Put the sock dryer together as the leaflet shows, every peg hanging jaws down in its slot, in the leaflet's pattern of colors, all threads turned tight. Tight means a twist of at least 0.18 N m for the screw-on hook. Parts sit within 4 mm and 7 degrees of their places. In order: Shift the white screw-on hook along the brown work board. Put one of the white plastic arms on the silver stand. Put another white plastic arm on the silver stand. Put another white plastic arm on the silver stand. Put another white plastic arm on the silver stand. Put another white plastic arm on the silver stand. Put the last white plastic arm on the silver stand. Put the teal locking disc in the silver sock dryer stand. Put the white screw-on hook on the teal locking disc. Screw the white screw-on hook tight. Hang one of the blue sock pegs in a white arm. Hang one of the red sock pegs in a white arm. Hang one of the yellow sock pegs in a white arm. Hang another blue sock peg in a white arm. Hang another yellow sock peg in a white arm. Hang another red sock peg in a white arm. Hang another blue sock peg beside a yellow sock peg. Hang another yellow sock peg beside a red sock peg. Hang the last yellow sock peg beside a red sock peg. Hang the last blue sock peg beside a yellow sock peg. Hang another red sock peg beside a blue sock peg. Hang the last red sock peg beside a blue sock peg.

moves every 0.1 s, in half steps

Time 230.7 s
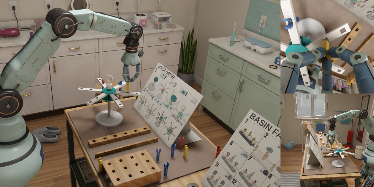C529 R498664582497600497542499409007t500489647i509505646m489506646e428583537

R503510497502496505500i499498499
R504512498503496503500
R500512500501498502500
R498514501
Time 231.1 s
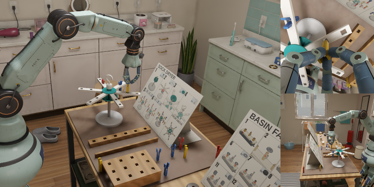C529 R498666582495600499544501410007t500489647i509505646m489506646e430584537

R501514502
R500508500
hold
hold
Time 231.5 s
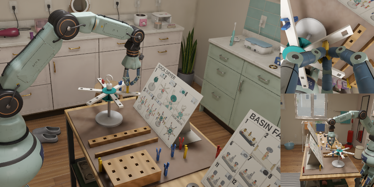C529 R498668582494600498544501410007t500489647i509505646m489506646e430585537

hold
hold
hold
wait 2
R501516502
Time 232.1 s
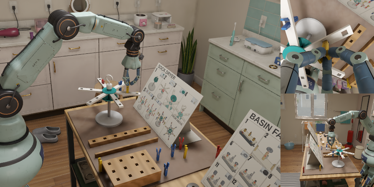C529 R498669582495600499544501410007t500489647i509505646m489506646e430585537

R501532502502500499500
R501540502
R500538500
R498528501
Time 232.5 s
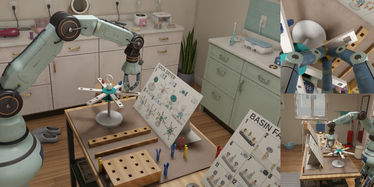C529 R498677582495600499544502410007t500489647i510505646m489506646e432586538

R500516500i499499500m502498499
R500508500t500501500i500499500m501499500
R500506500t500499500i501501500m499500500
R500504500t500497500i503502500m497501500
